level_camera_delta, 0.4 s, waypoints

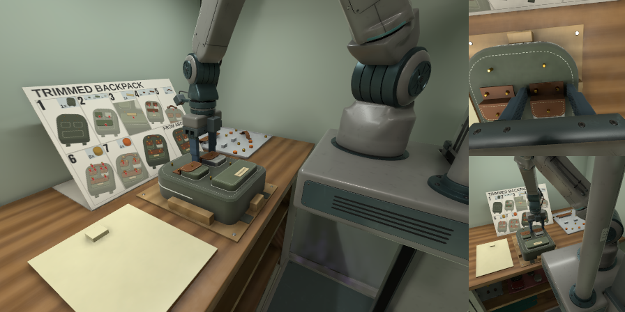R -79 240 547, -1 100 0, 50 0 87, 64. Base. Camera 324, 1 40 92, 100 -3 0

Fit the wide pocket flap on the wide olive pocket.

R500477502500502500500
